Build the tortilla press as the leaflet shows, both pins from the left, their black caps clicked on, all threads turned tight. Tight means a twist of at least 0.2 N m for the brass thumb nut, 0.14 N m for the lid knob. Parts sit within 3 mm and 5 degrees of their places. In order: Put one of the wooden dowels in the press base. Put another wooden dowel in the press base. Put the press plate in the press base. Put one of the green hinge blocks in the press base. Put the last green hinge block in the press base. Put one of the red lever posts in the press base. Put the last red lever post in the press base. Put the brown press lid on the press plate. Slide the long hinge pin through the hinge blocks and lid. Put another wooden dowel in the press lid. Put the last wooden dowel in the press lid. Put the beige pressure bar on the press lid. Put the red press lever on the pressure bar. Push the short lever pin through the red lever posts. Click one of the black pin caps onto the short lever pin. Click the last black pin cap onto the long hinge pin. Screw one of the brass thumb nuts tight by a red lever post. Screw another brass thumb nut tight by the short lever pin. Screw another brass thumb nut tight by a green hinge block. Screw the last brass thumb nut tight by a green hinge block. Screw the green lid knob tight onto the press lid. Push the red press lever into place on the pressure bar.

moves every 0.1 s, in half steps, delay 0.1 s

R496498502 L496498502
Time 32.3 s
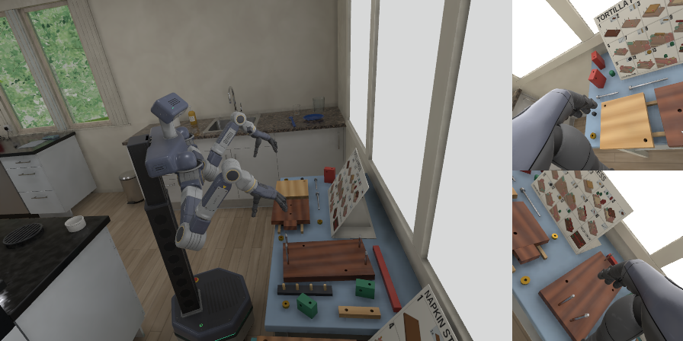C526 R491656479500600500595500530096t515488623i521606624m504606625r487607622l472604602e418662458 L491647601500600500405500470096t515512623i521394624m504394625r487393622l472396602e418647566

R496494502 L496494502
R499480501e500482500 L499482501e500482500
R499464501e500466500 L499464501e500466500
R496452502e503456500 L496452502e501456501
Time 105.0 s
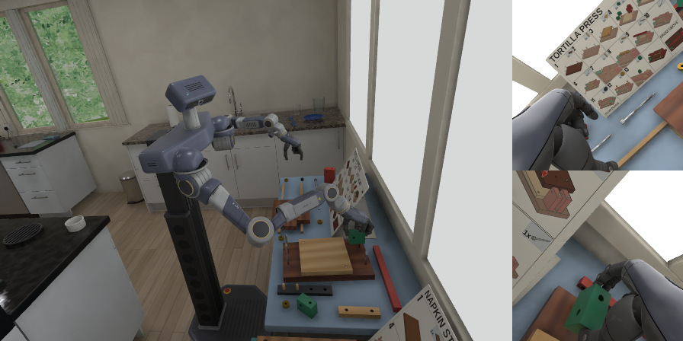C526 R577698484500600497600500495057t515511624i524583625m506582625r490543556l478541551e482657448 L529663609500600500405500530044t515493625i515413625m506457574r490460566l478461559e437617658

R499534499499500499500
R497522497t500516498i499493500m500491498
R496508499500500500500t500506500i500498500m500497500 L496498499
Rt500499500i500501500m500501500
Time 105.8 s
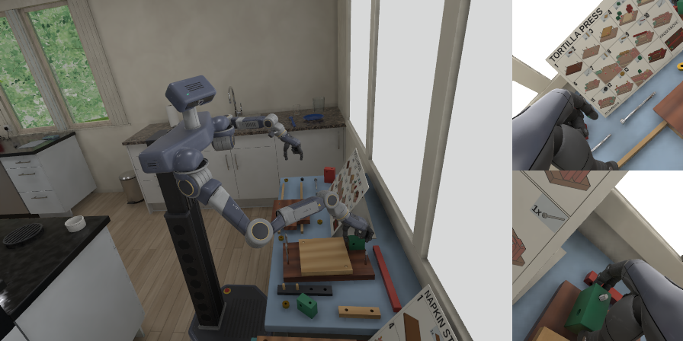C526 R577705484500600497600500495064t515507624i524586625m506586625r490543556l478541551e481660450 L529663609500600500405500530044t515493625i515413625m506457574r490460566l478461559e437617658

Rr500497504l500499503
Rt500498500r500498506l501498506
hold
R497494497l500500503
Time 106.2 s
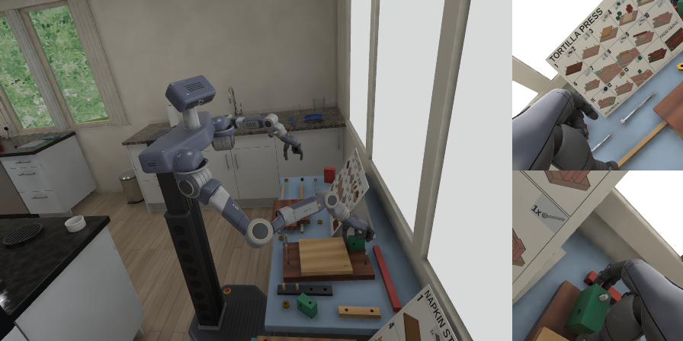C526 R577705484500600497600500495071t515504624i524590625m507590625r490540561l478540556e481660450 L529663609500600500405500530044t515493625i515413625m506457574r490460566l478461559e437617658

R497478497r500500502l500500502e507486493
R497460497r500500502l500500502
R499452499r500500502
R497458500r500500502
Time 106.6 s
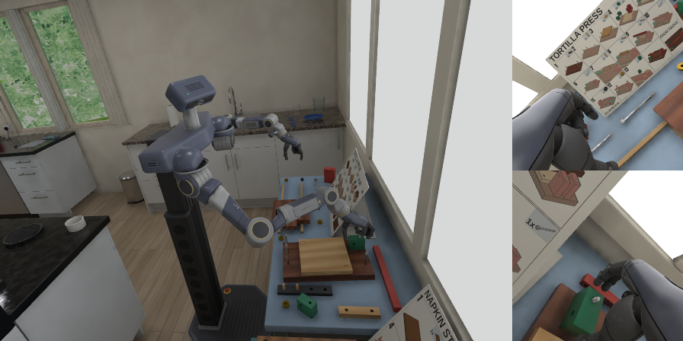C526 R577698484500600497600500495072t515503624i524590625m507590625r490540565l478539559e482657448 L529663609500600500405500530044t515493625i515413625m506457574r490460566l478461559e437617658

R497474500
R497490500
hold
hold
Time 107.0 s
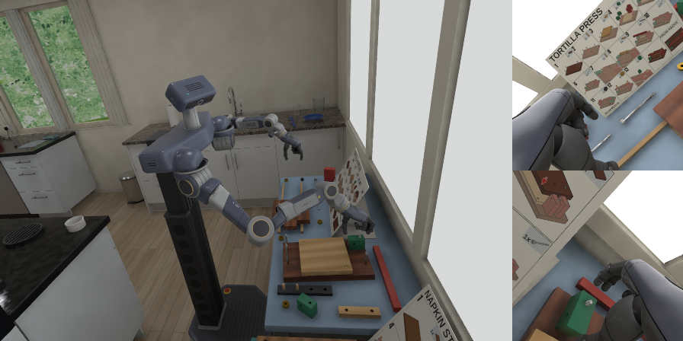C526 R577695484500600497600500495072t515503624i524590625m507590625r490540566l478539559e483656448 L529663609500600500405500530044t515493625i515413625m506457574r490460566l478461559e437617658

R491482492t500497500i500503500m500504500
R484466482500504500500
R464476460500512500500m500503500
R443498435500520500500i500501500
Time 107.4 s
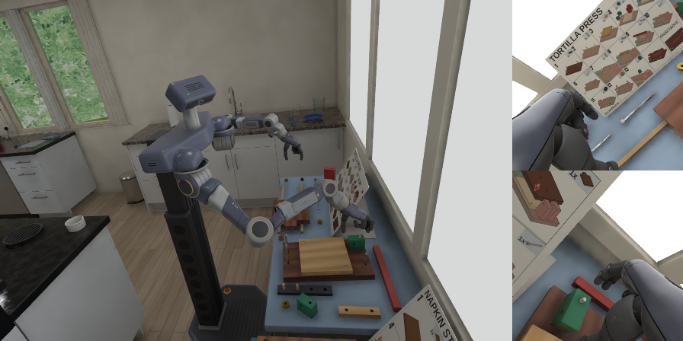C526 R575691482500600496600500493077t515501624i524593625m507593625r490540566l478539559e482655446 L529663609500600500405500530044t515493625i515413625m506457574r490460566l478461559e437617658

R432510424503524500500e440534456
R430510422503524500500e435532461
R430510422500524500500e433534469
R429512424500524500500e432534476
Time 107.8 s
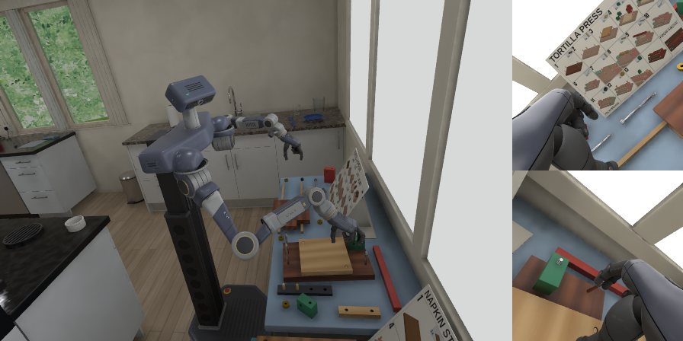C526 R560693466500600498597499475078t515501624i524593625m507593625r490540566l478539559e469662438 L529663609500600500405500530044t515493625i515413625m506457574r490460566l478461559e437617658

R429512424501524501500
R430510422501524501500
R430510422501524501500
R432510424501524501500e433524497
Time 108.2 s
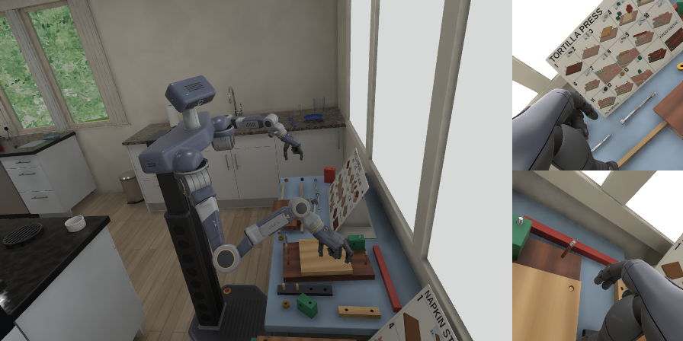C526 R545695449500600499591499458078t515501624i524593625m507593625r490540566l478539559e453670434 L529663609500600500405500530044t515493625i515413625m506457574r490460566l478461559e437617658

R432510424500524500500e434522500
R430512422500524500500e435522507
R430512422501524501500e437522514
R432510427501522501500e444518518
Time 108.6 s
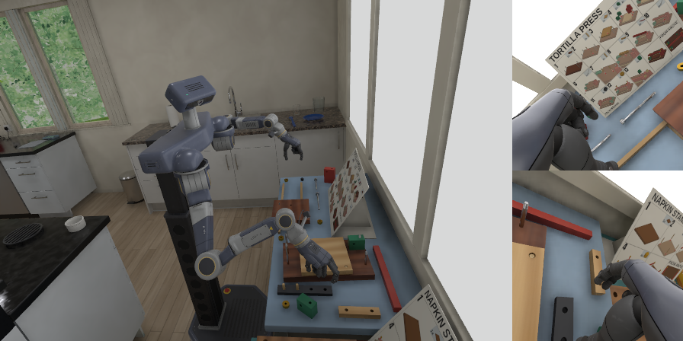C526 R530698433500600500581500442078t515501624i524593625m507593625r490540566l478539559e438676435 L529663609500600500405500530044t515493625i515413625m506457574r490460566l478461559e437617658

R438512432500522500500e451516520
R448516442500518500500
R467524463499512501500
R486530486
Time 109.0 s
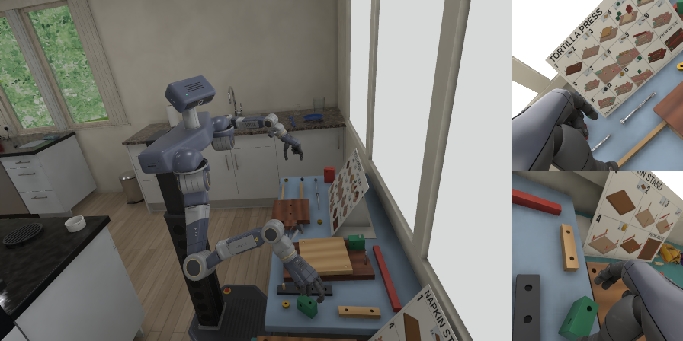C526 R517701419500600500572500430078t515501624i524593625m507593625r490540566l478539559e426680440 L529663609500600500405500530044t515493625i515413625m506457574r490460566l478461559e437617658

R496522499
hold
hold
hold
R497514500501500499500
